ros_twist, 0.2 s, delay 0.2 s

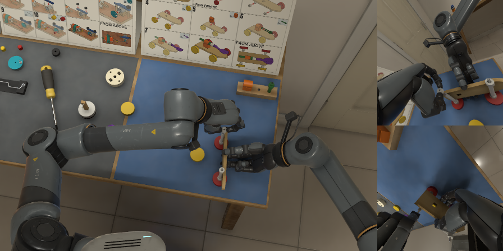R 452 -93 78, -21 98 -1, -1 -1 -100, 51, tips 16 36 123, 29 103 123, 6 103 124, -13 40 67. L 506 -72 104, 1 -5 -100, -52 85 -5, 2, tips 17 -32 107, 25 -56 109, 6 -44 65, -13 -41 58. Camera 51 -93 1289, 35 9 -93, 25 -97 0

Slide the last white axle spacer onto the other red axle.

right_twist: {linear: {x: 0.000, y: 0.000, z: 0.000}, angular: {x: 0.00, y: 0.00, z: 0.00}}
right_gripper: {position: 0.036}
right_thumb: {thumb_x: 0.000, thumb_y: 0.000, thumb_z: 0.000}
right_index: {index_x: 0.000, index_y: 0.000, index_z: 0.000}
right_middle: {middle_x: 0.000, middle_y: 0.000, middle_z: 0.000}
right_ring: {ring_x: 0.000, ring_y: 0.000, ring_z: 0.000}
left_twist: {linear: {x: 0.001, y: 0.000, z: -0.021}, angular: {x: 0.00, y: 0.00, z: 0.00}}
left_gripper: {position: 0.000}
left_thumb: {thumb_x: 0.000, thumb_y: 0.000, thumb_z: 0.000}
left_index: {index_x: 0.000, index_y: 0.000, index_z: 0.000}
left_middle: {middle_x: 0.000, middle_y: 0.000, middle_z: 0.000}
left_ring: {ring_x: 0.000, ring_y: 0.000, ring_z: 0.000}
